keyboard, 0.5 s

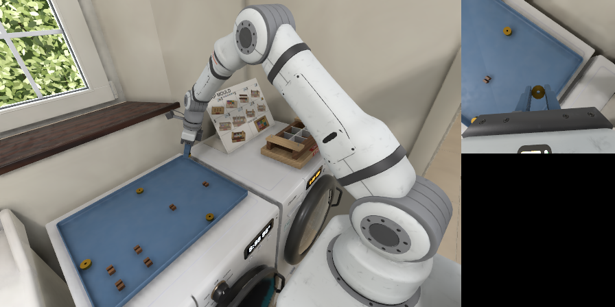R -209 448 713, -32 95 0, 4 1 100, 26. Base. Camera 1424, -4 54 84, 100 7 0

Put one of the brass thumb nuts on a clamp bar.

> d110 r19 w44 k1 q16 x26
